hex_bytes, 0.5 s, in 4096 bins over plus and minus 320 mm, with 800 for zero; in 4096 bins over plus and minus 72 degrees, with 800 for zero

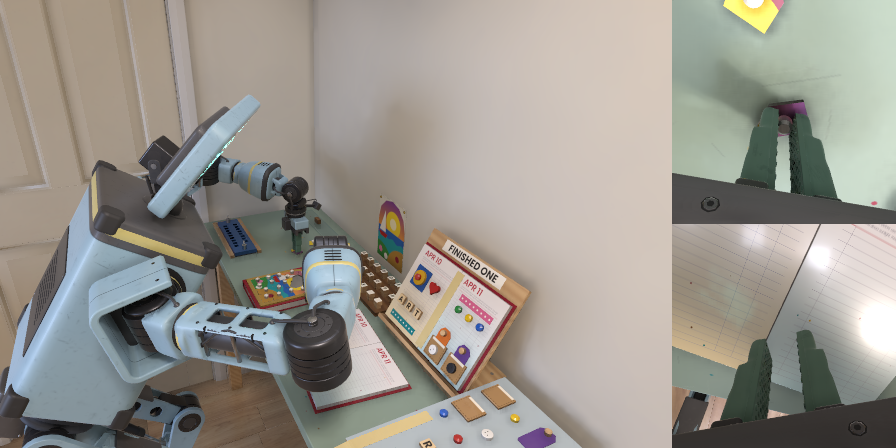R -6 687 885, 0 100 0, 83 0 -55, 21. L -125 749 1413, 0 100 0, 42 0 -91, 11. Base. Camera 769, 0 42 91, 100 -1 0

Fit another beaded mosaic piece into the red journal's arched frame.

800800800800800800CFF7FA8237128017FF7C6EE6800800800
